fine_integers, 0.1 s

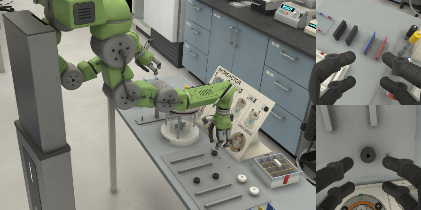R 571 -237 64, -1 0 -100, 27 96 0, 35, tips 18 -26 147, 18 26 147, -18 26 147, -18 -26 147. L 535 225 247, 64 17 -75, 25 -97 0, 32, tips 18 24 147, 18 -24 147, -18 -25 147, -18 24 147. Base. Camera -481 -1223 1033, 51 71 -49, 82 -57 3
57099,-23693,6397,-4329,-31012,33,3550,1842,-2582,14680,1842,2567,14658,-1842,2603,14662,-1842,-2650,14671,53488,22452,24729,-28336,-3594,-10646,3224,1843,2423,14675,1842,-2401,14658,-1842,-2461,14657,-1842,2416,14672,0,0,0

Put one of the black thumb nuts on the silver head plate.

57516,-23787,3802,-4198,-31115,38,3590,1843,-2604,14686,1842,2574,14665,-1842,2663,14721,-1842,-2683,14688,53513,22450,24713,-28339,-3594,-10644,3231,1843,2422,14680,1842,-2418,14731,-1842,-2450,14663,-1842,2406,14677,-9,10,0
